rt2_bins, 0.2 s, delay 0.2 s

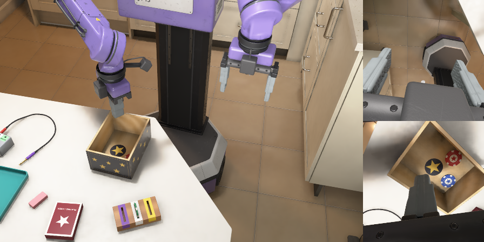R 537 14 131, -2 0 -100, 62 78 -1, 0. L 483 333 252, 0 0 -100, 0 -100 0, 94. Camera 1180 387 828, -67 -20 -71, -30 95 2

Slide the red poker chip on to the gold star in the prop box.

0 135 130 104 129 127 120 254 128 128 128 128 128 128 0
